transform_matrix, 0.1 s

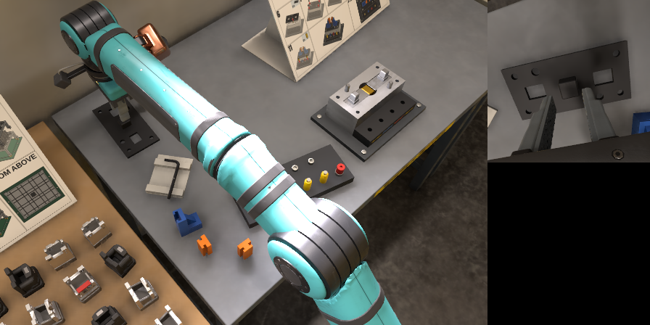R 1022 -151 60, 0 0 -100, 96 -28 1, 32. Camera 428 200 823, 32 -44 -84, -81 -59 0
matrix: 0.283 0.959 0.005 1.022 0.959 -0.283 -0.004 -0.151 -0.002 0.006 -1.000 0.060; gripper: 0.032

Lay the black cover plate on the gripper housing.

matrix: 0.282 0.959 0.006 1.022 0.959 -0.282 -0.003 -0.151 -0.001 0.006 -1.000 0.057
